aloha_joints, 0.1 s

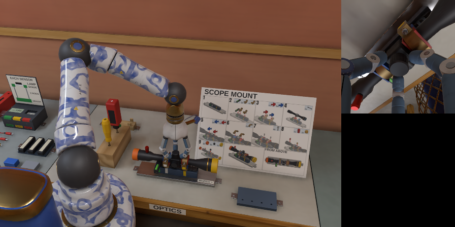R joints -28 54 -76 123 64 61 84, 385 -184 113, 0 1 -100, -98 -22 0, 35, tips 0 -25 146, 22 13 147, -22 13 147. Torso joints 578. Base. Camera -491 -384 915, 80 19 -57, 22 -98 -3
[-0.483, 0.940, -1.318, 2.150, 1.113, 1.068, 1.458, 0.25, 0.000, -0.025, 0.146, 0.022, 0.013, 0.147, -0.022, 0.013, 0.147, 0.578, 0.000, 0.000, 0.000]

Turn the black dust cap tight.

[-0.460, 0.856, -1.255, 2.155, 1.043, 0.983, 0.983, 0.25, 0.000, -0.025, 0.146, 0.023, 0.013, 0.147, -0.022, 0.014, 0.147, 0.578, 0.000, 0.000, 0.000]
